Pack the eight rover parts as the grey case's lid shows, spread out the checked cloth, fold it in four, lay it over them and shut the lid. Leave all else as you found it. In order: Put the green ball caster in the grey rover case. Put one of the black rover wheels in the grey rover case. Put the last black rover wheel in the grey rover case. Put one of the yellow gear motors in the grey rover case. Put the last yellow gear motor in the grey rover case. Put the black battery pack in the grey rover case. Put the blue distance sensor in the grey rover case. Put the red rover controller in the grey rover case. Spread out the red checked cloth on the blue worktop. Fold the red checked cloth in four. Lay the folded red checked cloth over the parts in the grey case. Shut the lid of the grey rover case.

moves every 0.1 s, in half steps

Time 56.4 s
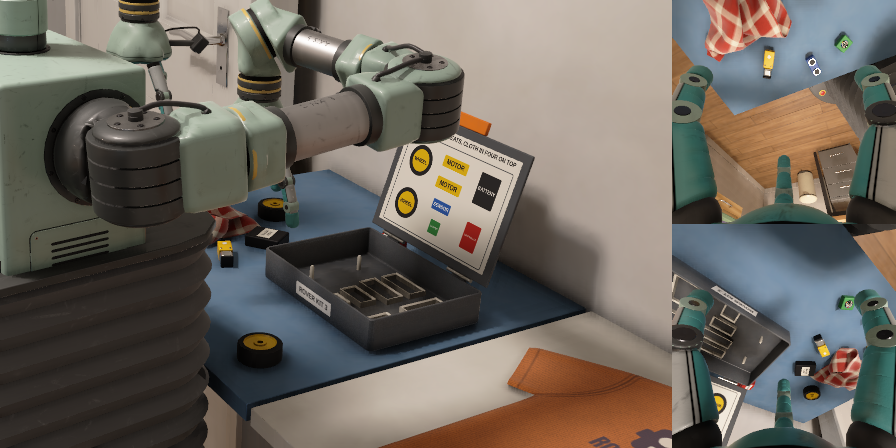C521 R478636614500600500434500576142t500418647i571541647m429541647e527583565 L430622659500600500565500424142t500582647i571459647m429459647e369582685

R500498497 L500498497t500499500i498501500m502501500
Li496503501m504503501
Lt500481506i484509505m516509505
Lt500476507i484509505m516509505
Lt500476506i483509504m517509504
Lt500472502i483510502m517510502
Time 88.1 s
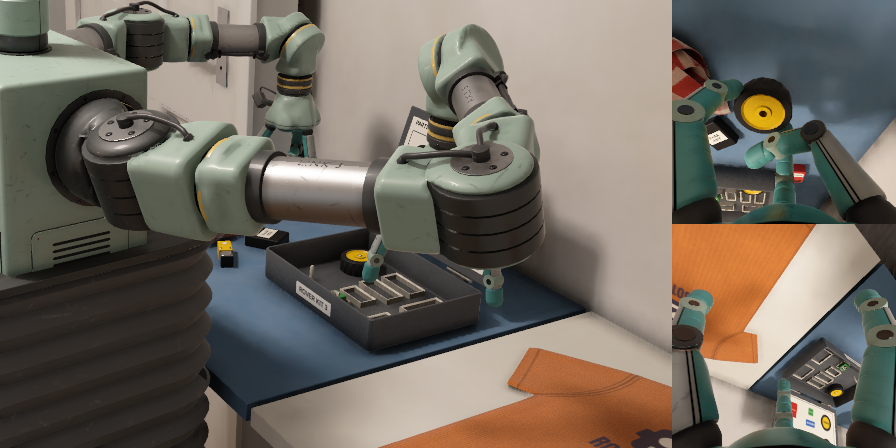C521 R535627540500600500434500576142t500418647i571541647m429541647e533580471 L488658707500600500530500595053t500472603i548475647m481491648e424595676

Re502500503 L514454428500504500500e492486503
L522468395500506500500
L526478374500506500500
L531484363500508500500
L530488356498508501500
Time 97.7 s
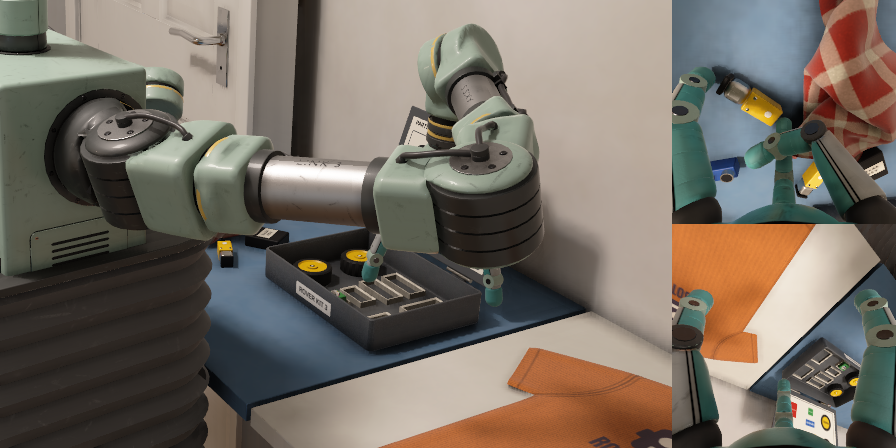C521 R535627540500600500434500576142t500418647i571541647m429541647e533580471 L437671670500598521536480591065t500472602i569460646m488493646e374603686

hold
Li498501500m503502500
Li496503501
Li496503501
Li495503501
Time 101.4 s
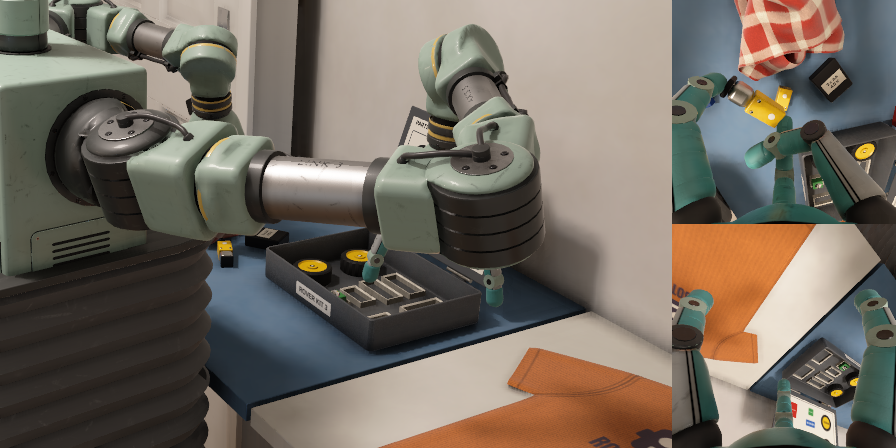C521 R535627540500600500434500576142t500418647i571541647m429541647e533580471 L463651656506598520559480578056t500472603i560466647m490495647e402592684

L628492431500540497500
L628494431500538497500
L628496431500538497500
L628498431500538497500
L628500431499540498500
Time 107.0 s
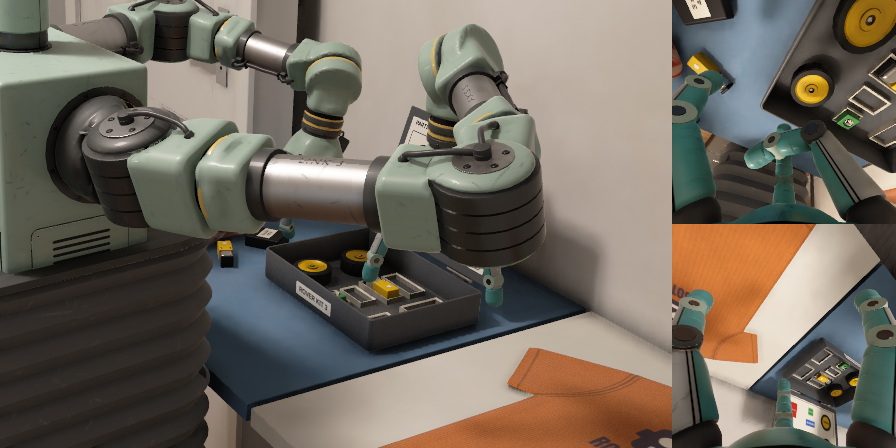C521 R535627540500600500434500576142t500418647i571541647m429541647e533580471 L490655639480598497598520503066t500472602i563464647m480489647e437588668

L368516557487518539500
L396524544490514530500
L430532529493510520500e475520516
L462530516
L480520507498502507500
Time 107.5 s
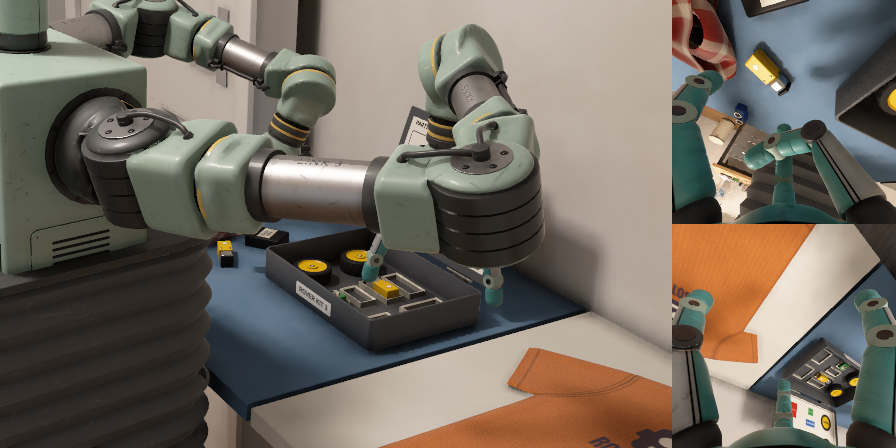C521 R535627540500600500434500576142t500418647i571541647m429541647e533580471 L472659647461592493592538492066t500472602i563464647m480489647e429589673

hold
hold
hold
L497498500
L497500500
L497514500500502500500
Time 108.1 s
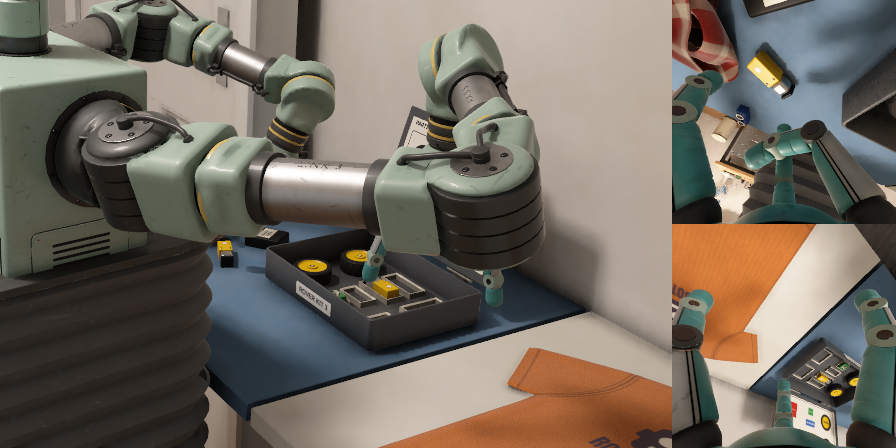C521 R535626540500600500434500576142t500418647i571541647m429541647e533581471 L471661647460591493592540492066t500472602i563464647m480489647e429590673

L496532501
L493550500
L493558500502502499500
L494556499502502499500
L496548501
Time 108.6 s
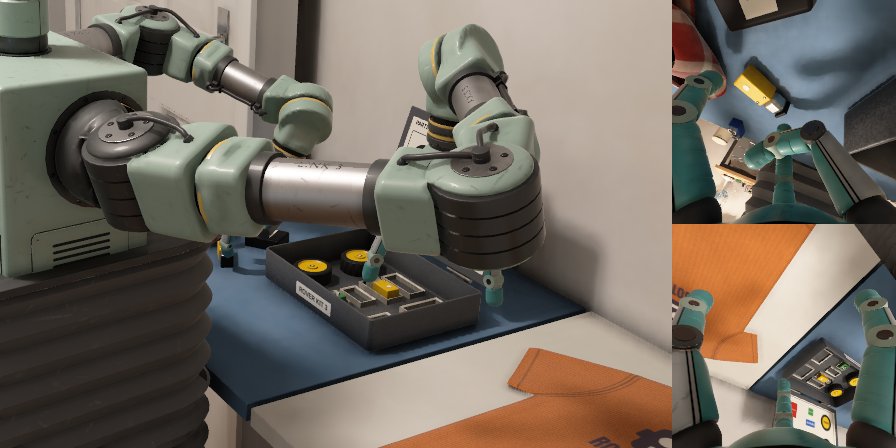C521 R535627540500600500434500576142t500418647i571541647m429541647e533581471 L470670647460591494591540491066t500472602i563464647m480489647e430595673

L497532500
hold
L497506500
hold
hold
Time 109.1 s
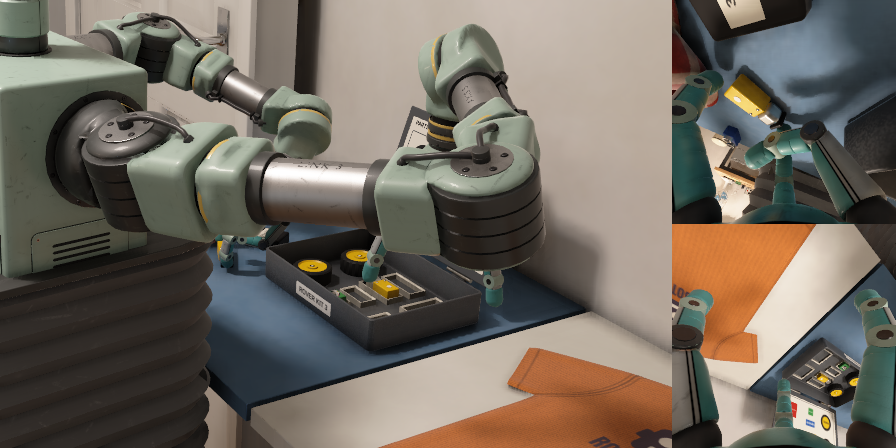C521 R535627540500600500434500576142t500418647i571541647m429541647e533581471 L470673647460591494591540491066t500472602i563464647m480489647e430598673

hold
Li490505502m502501500
hold
Li491505501
Li493504500
Li492505500
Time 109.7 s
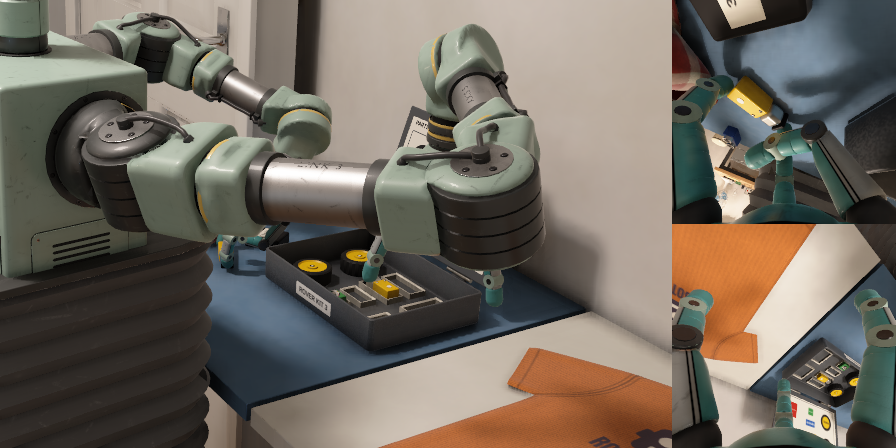C521 R535627540500600500434500576142t500418647i571541647m429541647e533581471 L470673647460591494591540491059t500472602i555469648m481490647e430598673

Li490506501m502499500
Li488506501m504499499
Li487506501m506498499
Lm509498497
Lm512498496
hold
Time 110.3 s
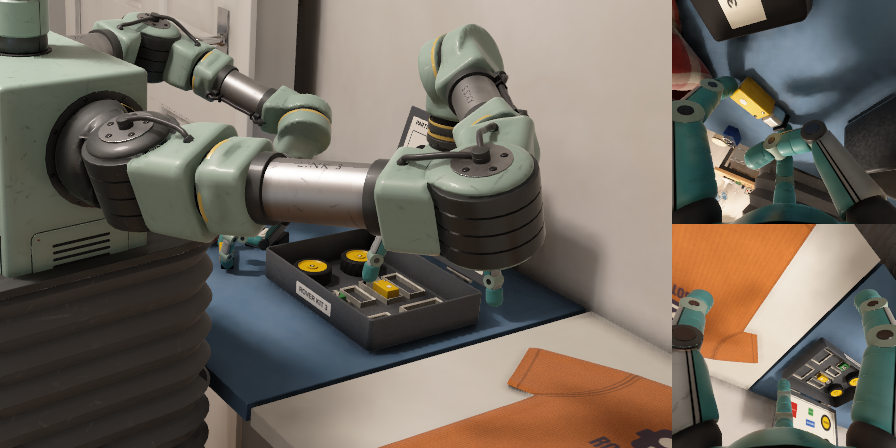C521 R535627540500600500434500576142t500418647i571541647m429541647e533581471 L470673648460591494591540491058t500472602i552471648m479490647e430598673

hold
L497484500
L497468500
L497442500
L497426500
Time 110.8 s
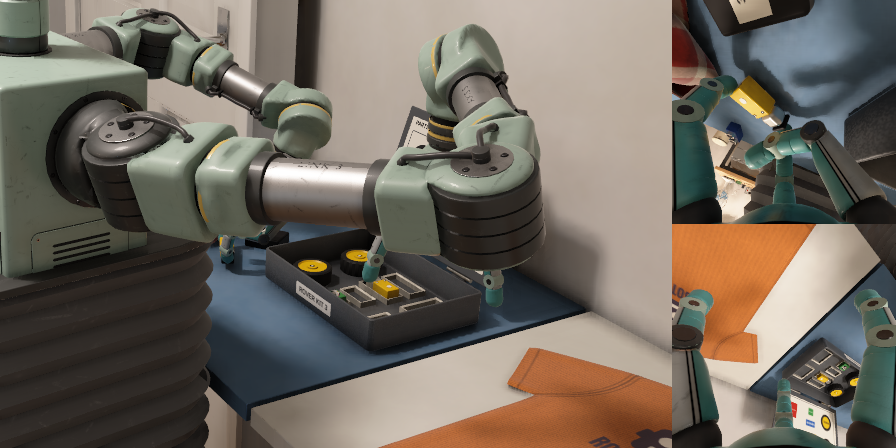C521 R535627540500600500434500576142t500418647i571541647m429541647e533581471 L470670648460591494591539491058t500472602i553471648m480489647e430595673

L497434500
hold
hold
hold
hold
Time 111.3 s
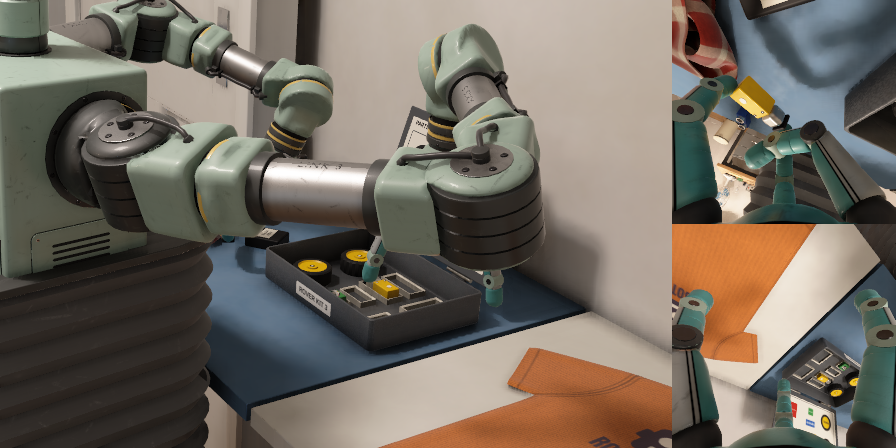C521 R535627540500600500434500576142t500418647i571541647m429541647e533581471 L470662647460591494591539491058t500472602i553471648m480489647e429590673

hold
L497474500500502500500
L503454498500506500500
L520446493500528500500
L538456487500552500500
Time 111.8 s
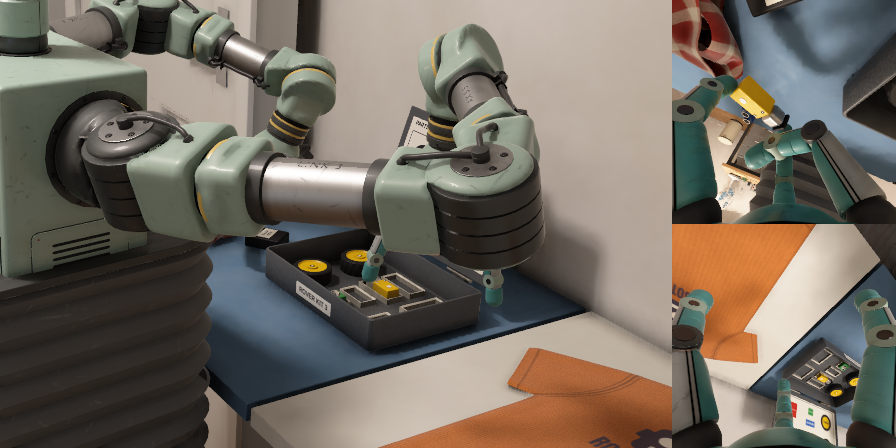C521 R535626540500600500434500576142t500418647i571541647m429541647e533581471 L471657647460591496591539485058t500472602i553471648m480489647e430587673

L553474481502574499500
L562484479502586499500
L566490479502592499500
L566490479502594499500
L565492480502596499500e557476443
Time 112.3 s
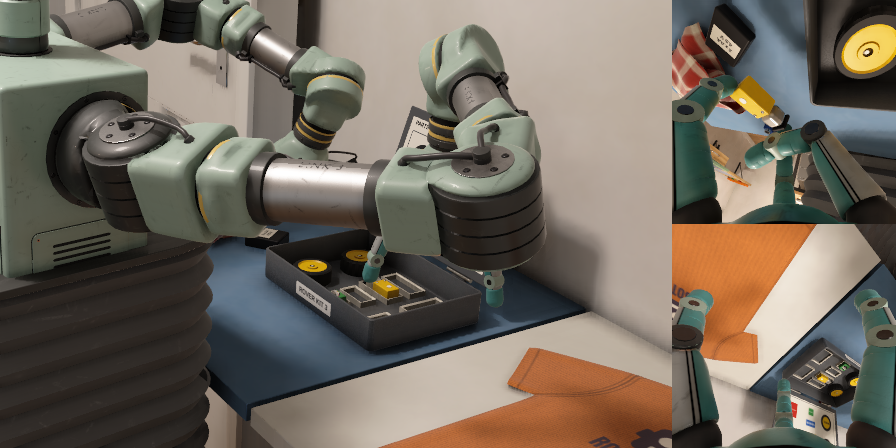C521 R535627540500600500434500576142t500418647i571541647m429541647e533581471 L484654644464592518570539440058t500472602i553471648m480489647e442579662

L565492480502596499500
L563492478502596499500
L566494479502596499500
L566494479502596499500
L565496480502594499500
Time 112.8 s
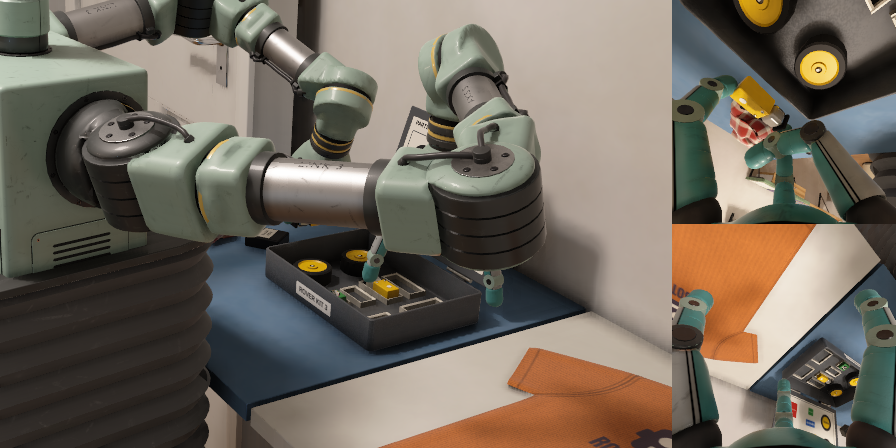C521 R535627540500600500434500576142t500418647i571541647m429541647e533580471 L497653641482591536522540411058t500472602i553471648m480489647e450574653

L565498480500594497500
L563500481500594497500
L563500481500596497500
L564502483502596499500e503506498
L564502483502596499500
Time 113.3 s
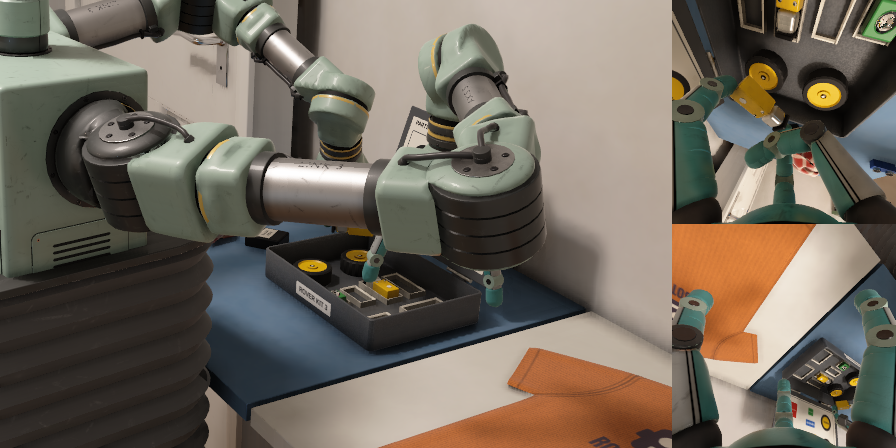C521 R535627540500600500434500576142t500418647i571541647m429541647e533580471 L510654637507591540467540415058t500472603i553472648m480489647e452572650

L564502483502594499500
L564502483500594497500
L565502484500594497500
L561506485500590497500
L555514487500582497500
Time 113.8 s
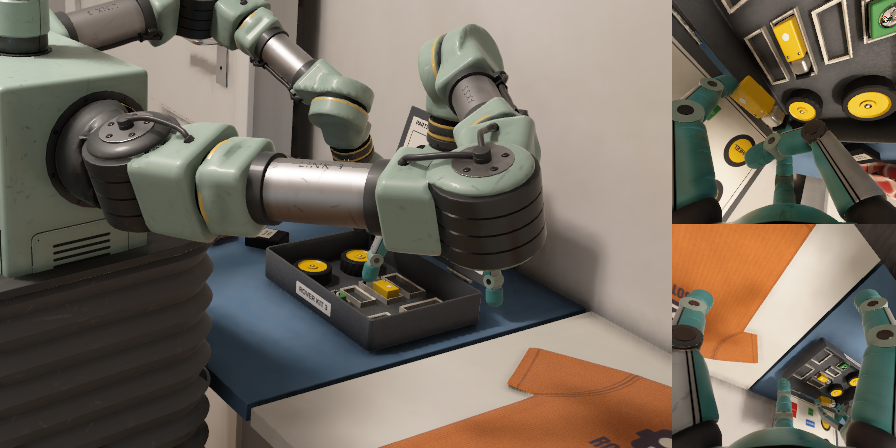C521 R535626540500600500434500576142t500418647i571541647m429541647e533580471 L523655634529591529424540449058t500472602i553472648m480489647e451574652

L540530490500560497500
L524542495500538497500
L510538497
hold
hold
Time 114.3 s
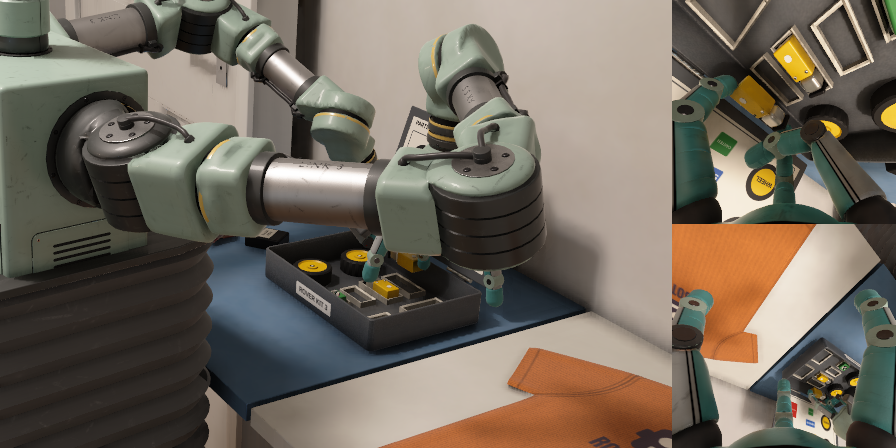C521 R535627540500600500434500576142t500418647i571541647m429541647e533581471 L528661632535591522415541466058t500472602i553472648m480489647e451580653

hold
hold
hold
L495512504
L494528505500498500500
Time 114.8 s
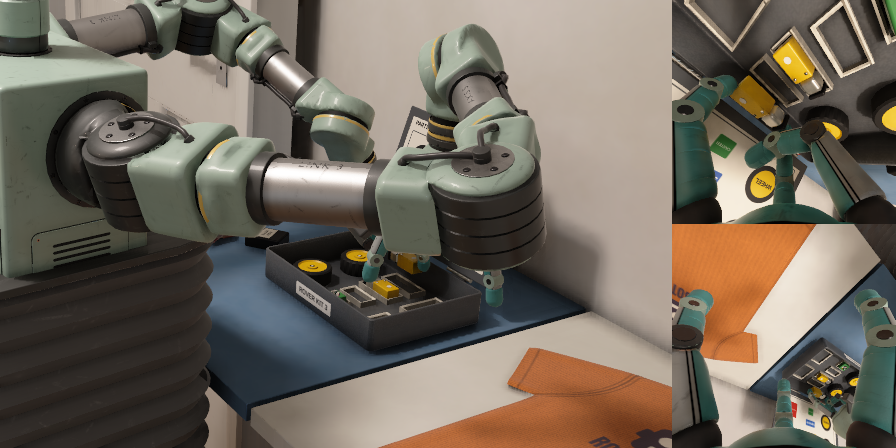C521 R535626540500600500434500576142t500418647i571541647m429541647e533580471 L528662632536591522415541466058t500472602i553472648m480489647e451580653

L495540506
L495542504
L498536501
L497530500
L497520500
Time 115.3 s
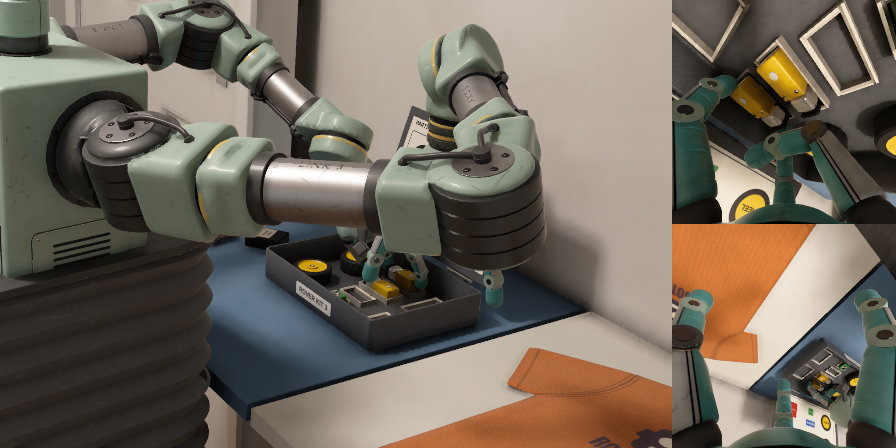C521 R535627540500600500434500576142t500418647i571541647m429541647e533581471 L528670633535591523416541466058t500472602i553471648m480489647e452586653

hold
hold
hold
Lm503501500
Lm504501499
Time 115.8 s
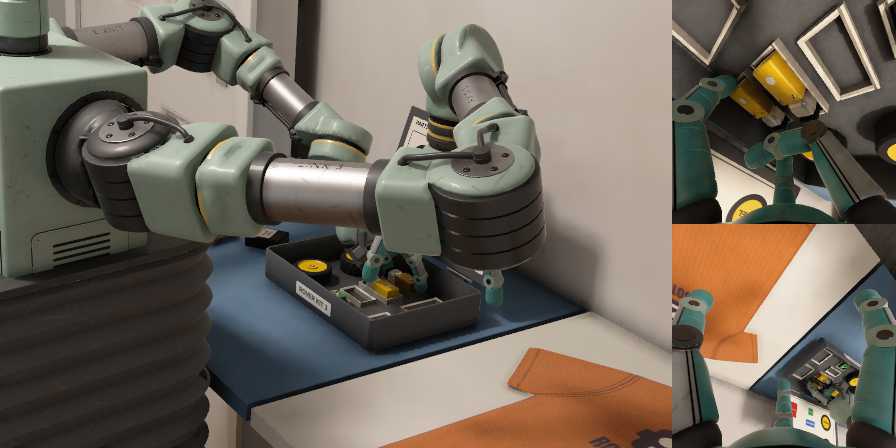C521 R535626540500600500434500576142t500418647i571541647m429541647e533580471 L528671633535591523416541466058t500472602i553471648m479489647e452587653

Li502499500m494496500
Li505498500m496495499
Li507497499m497494498
Li505498499m495495499
Li500499499m496498500
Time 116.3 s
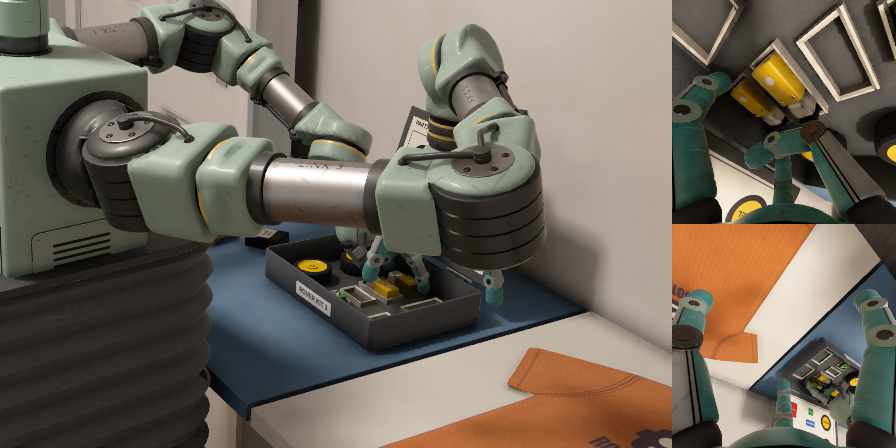C521 R535627540500600500434500576142t500418647i571541647m429541647e533580471 L527671633535591523416541466068t500472602i558469648m474483646e452587653

Li497500499
Li497500499m499501501
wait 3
Li500499500
hold
hold
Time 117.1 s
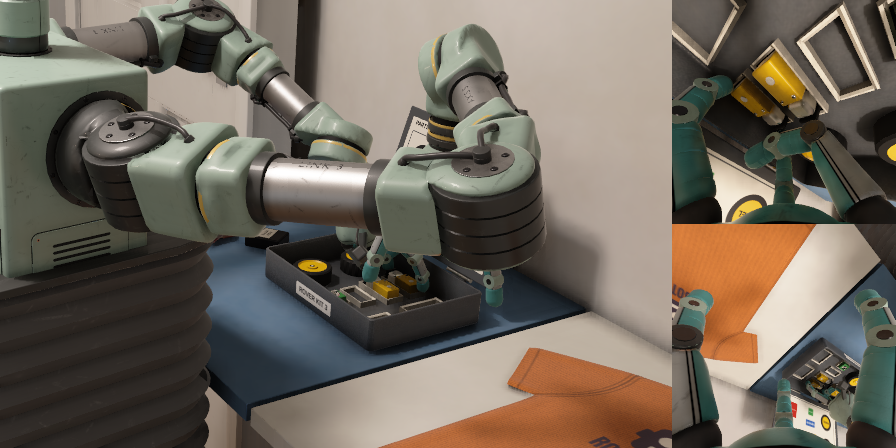C521 R535627540500600500434500576142t500418647i571541647m429541647e533580471 L527671633535591523416541466067t500472602i555468647m472484647e452587653

L497476500
L496452501
L486424508497498502500
L470410520492496506500e469444525
L441420541487490512500e449452545
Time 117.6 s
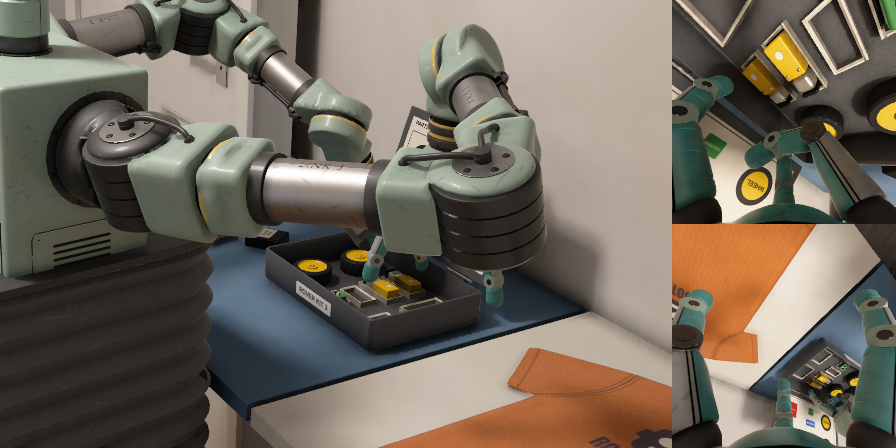C521 R535627540500600500434500576142t500418647i571541647m429541647e533580471 L526661634534592521416540464067t500472602i555468647m472484647e450581654

L415440560479486518500
L394462576475482523500
L386472581472480526500
L381478585470480527500
L381482585470480527500
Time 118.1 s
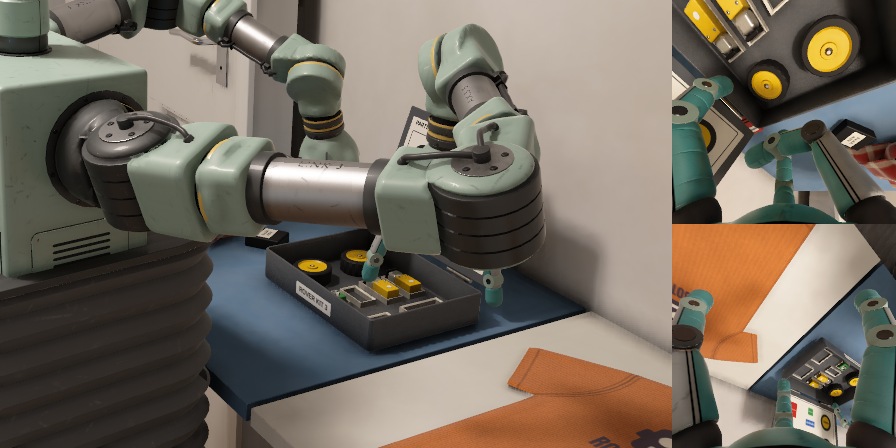C521 R535626540500600500434500575142t500418647i571541647m429541647e533581471 L506655648518598509416520449067t500472602i555468647m472484647e435575667

L380488586470480527500
L380492586470480527500
L380496586470480527500
L380498586470480527500
L384500583472480526500
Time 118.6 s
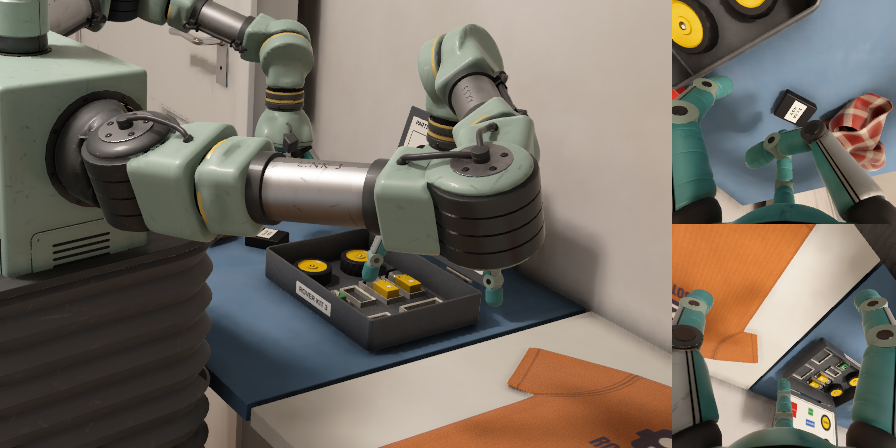C521 R535626540500600500434500576142t500418647i571541647m429541647e533581471 L484654664501600491422495437067t500472602i555468647m472484647e418575677

L396502574472482523500
L422516553480486517500
L449530532
L473530515495496506500
hold
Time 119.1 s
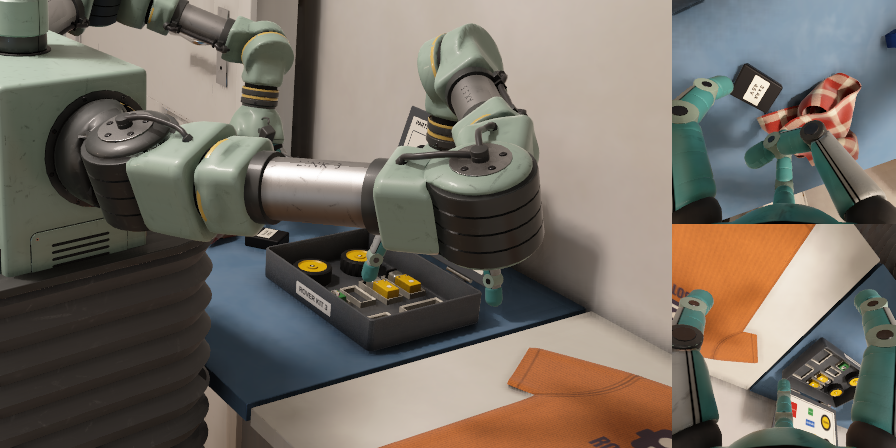C521 R535626540500600500434500576142t500418647i571541647m429541647e533581471 L472658673493598481428481433067t500472602i555468647m472484647e409579681

hold
hold
hold
hold
Li505497500m507504500
Li503498501m505503502
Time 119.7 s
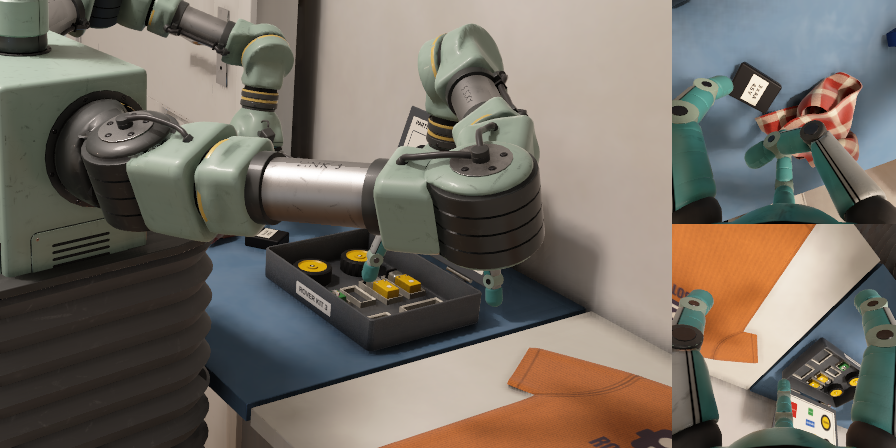C521 R535626540500600500434500576142t500418647i571541647m429541647e533581471 L472658673492598481428481433067t500472603i556468647m473485647e409579681

Lm505503502
Li503499501m505503501
Li504498500m506503501
Li504498500m507504500
Li504497500m507504499
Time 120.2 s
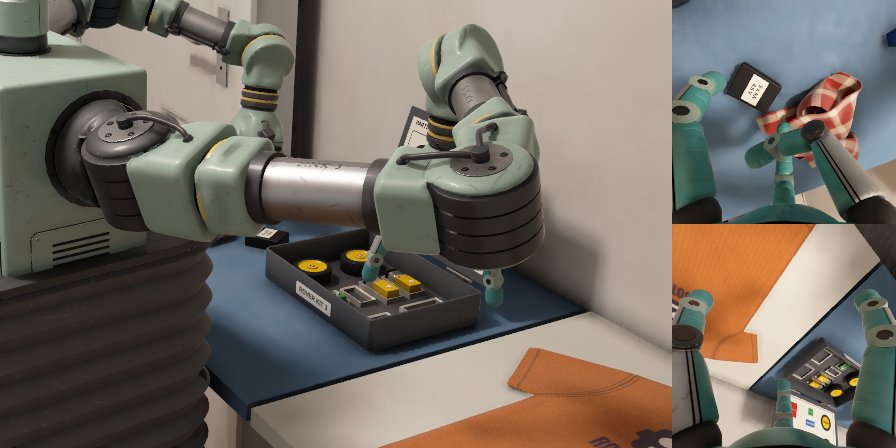C521 R535626540500600500434500576142t500418647i571541647m429541647e533581471 L472658673492598481428481433065t500472602i562464648m481489649e409579681

Li504497500m508505498
Li504497499m509505497
Li505497499m508505497
Li504498499m507504498
Lm504502499
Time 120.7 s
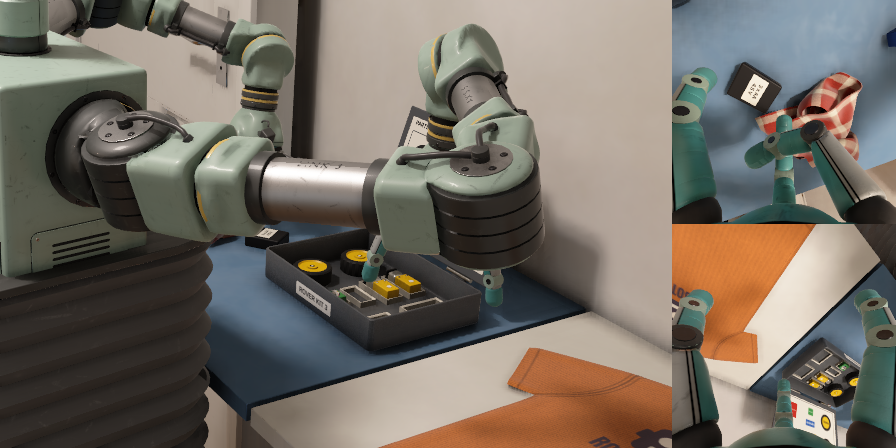C521 R535626540500600500434500576142t500418647i571541647m429541647e533581471 L472658673492598481428481433061t500472602i569460647m493496646e409579681

hold
hold
L498516501
L498534504
L496552505
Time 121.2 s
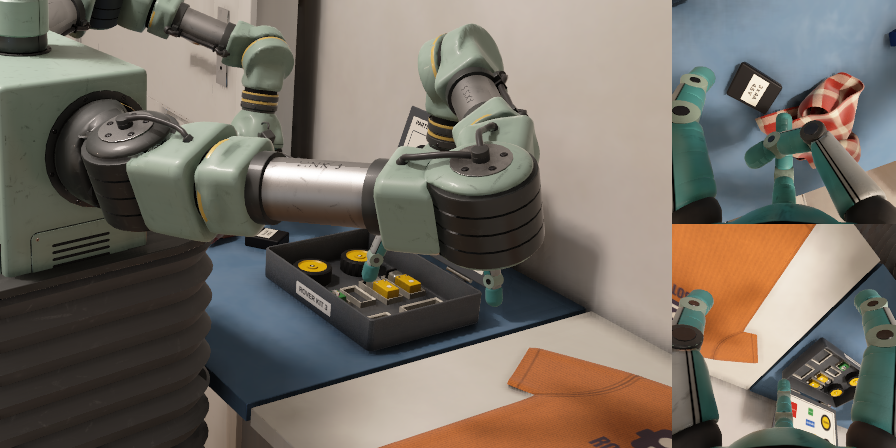C521 R535626540500600500434500576142t500418647i571541647m429541647e533581471 L472660673492598481428481433060t500472602i569460647m494497646e409580681

L496560505500500497500
L497556502
L496548501
L497530500
L497516500500500500500
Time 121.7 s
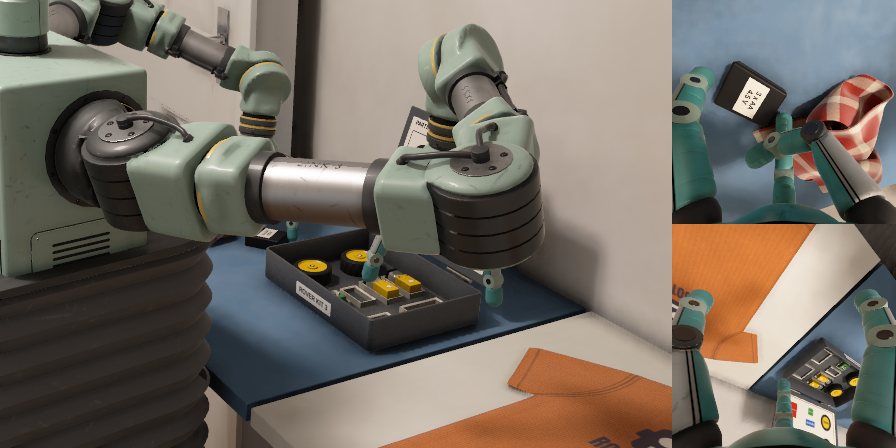C521 R535626540500600500434500576142t500418647i571541647m429541647e533581471 L472670674493598481428482433060t500472603i569460647m494497646e410587682

hold
hold
hold
hold
Li499501499m503502497
Li497502500
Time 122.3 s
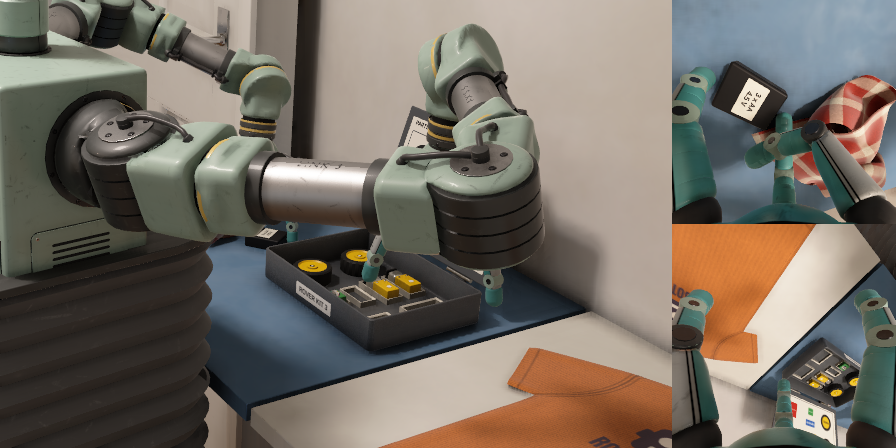C521 R535626540500600500434500576142t500418647i571541647m429541647e533581471 L472671674493598481428481433059t500472602i568460647m496498644e410587682

Li496502501
Li494503501
Li495503501
Li496503500
Li495503500
Li495503500m501500500
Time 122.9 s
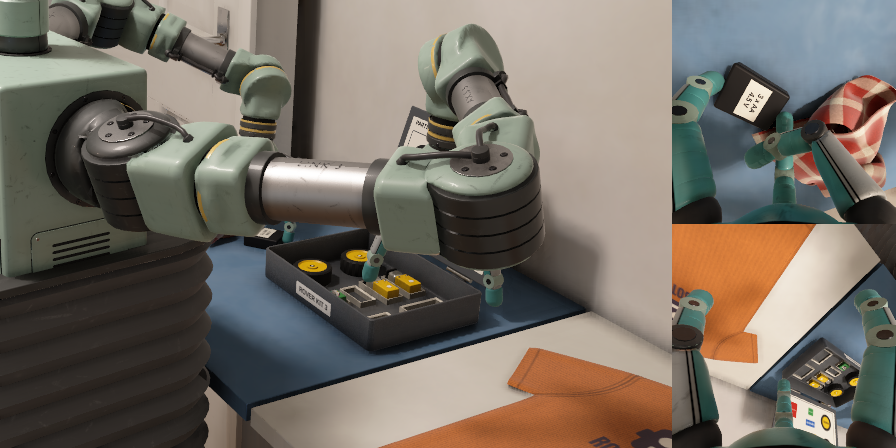C521 R535626540500600500434500576142t500418647i571541647m429541647e533581471 L472671674493598481428481433052t500472602i562464647m497499643e410587682

Li493504501
Li492505501m503499500
Li490506502m504498499
Lm505498499
Lm507497497
hold
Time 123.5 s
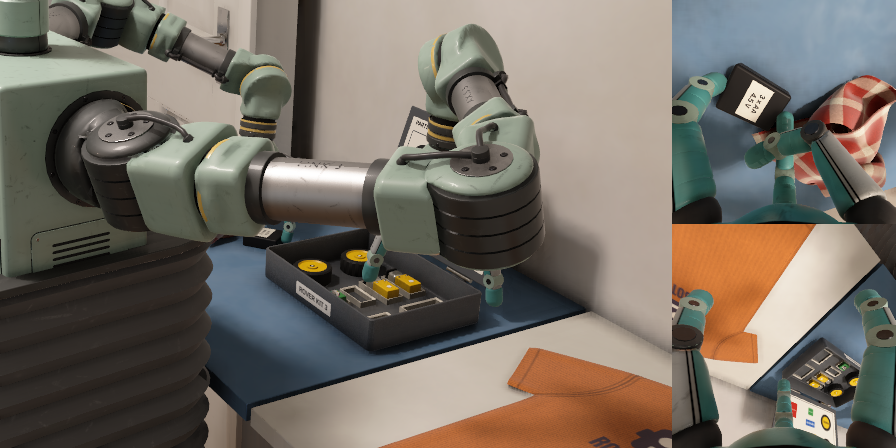C521 R535626540500600500434500576142t500418647i571541647m429541647e533581471 L472671674493598481428481433051t500472602i560466647m497499643e410587682

L497496500
L497484500
L497468500
L497442500
L497424500
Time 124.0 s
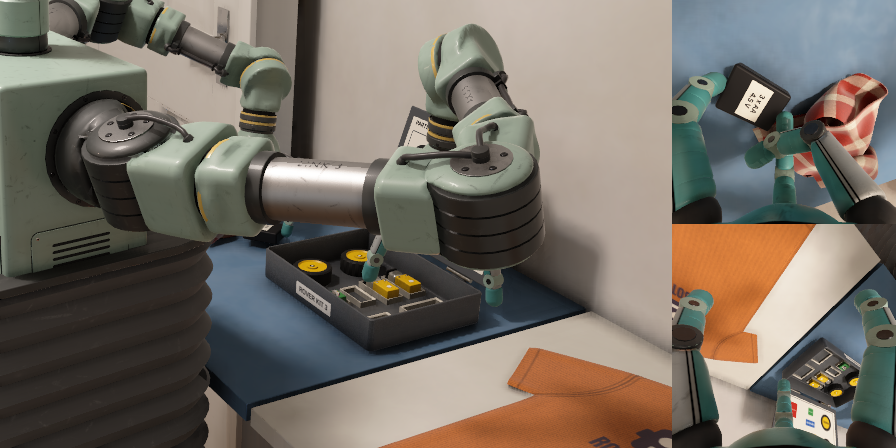C521 R535627540500600500434500576142t500418647i571541647m429541647e533581471 L472667674493598481428481433051t500472602i560465647m497499643e410585682

L499434498
L499456498
hold
hold
hold
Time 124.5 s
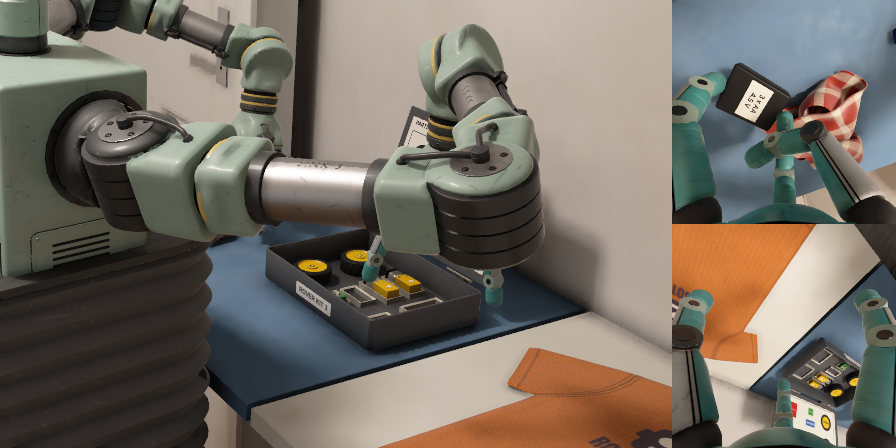C521 R535627540500600500434500576142t500418647i571541647m429541647e533581471 L472660674493598481428481433051t500472603i560466647m497499643e409580682

L497496500
L497492500
L496476498
L502458493500498500500
L523452471500490500500
L547456446500480500500
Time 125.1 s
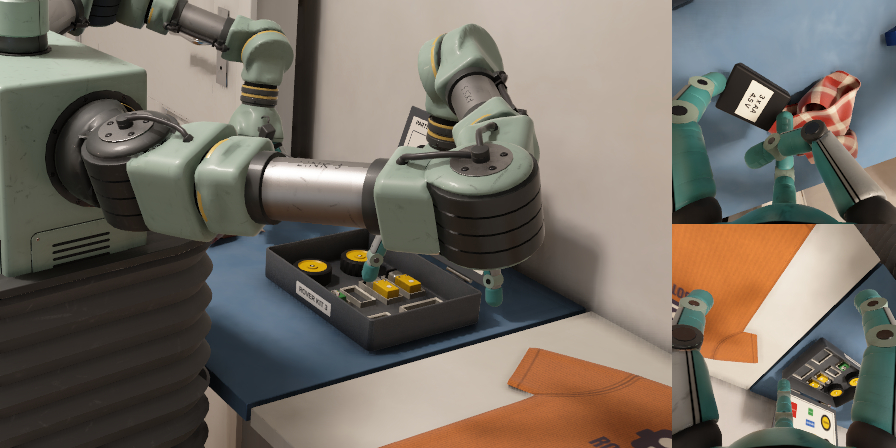C521 R535626540500600500434500576142t500418647i571541647m429541647e533581471 L472656673493598481429481432051t500472602i560466647m497499643e409578681

L572468419500470500500
L587480406500462500500
L596486397500460500500
L596490394500458500500
L597490392500458500500
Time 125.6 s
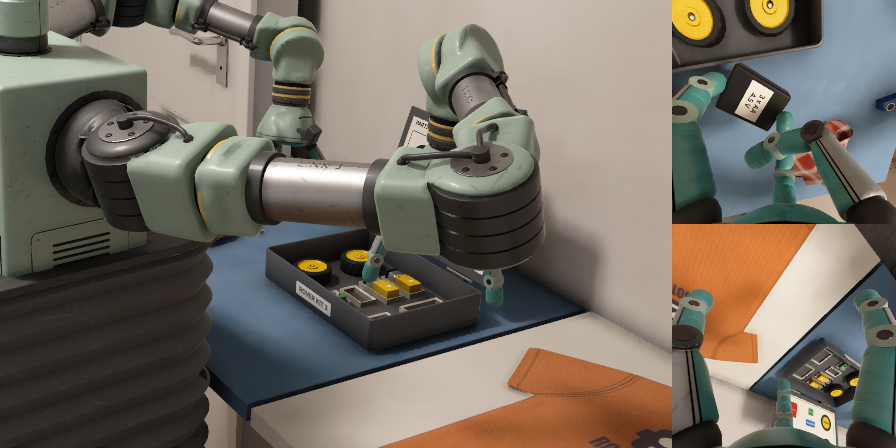C521 R535627540500600500434500576142t500418647i571541647m429541647e533581471 L488652656497598480446481418051t500472602i560466647m497499643e422577676

L597492392499458498500
L597492392499458498500
L595496393499458498500
L597498392500456500500
L597500392500456500500
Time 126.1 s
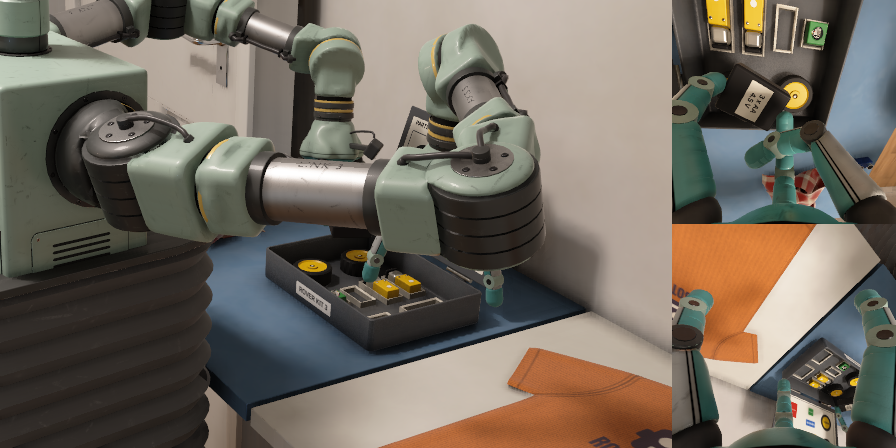C521 R535627540500600500434500576142t500418647i571541647m429541647e533581471 L506651636502598480470481407051t500472602i560466647m497499643e438579666

L597502392502458499500
L597502392502458499500
L595502393502458499500
L593502394499458498500
L588510400499460498500
